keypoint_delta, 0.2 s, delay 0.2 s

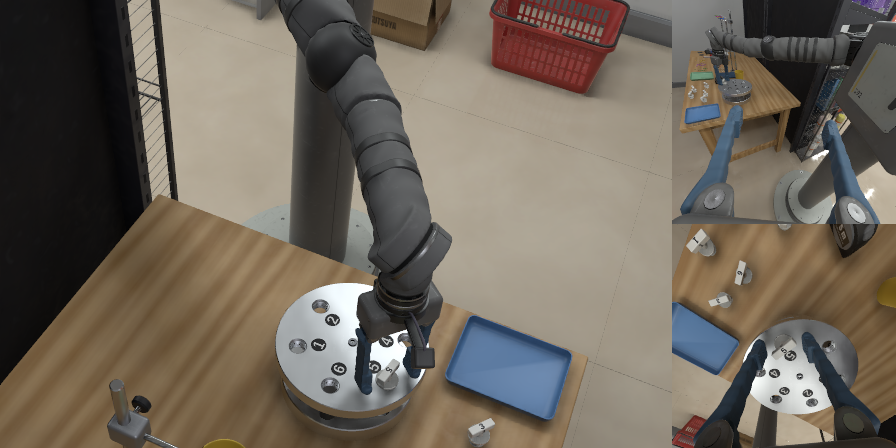R 137 1020 666, 1 100 -3, -92 0 -39, 56. L 394 756 1333, -79 28 -55, -57 1 82, 124. Camera 1145, 5 74 67, 100 -6 0

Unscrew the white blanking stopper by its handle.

R500500500492498426508502573
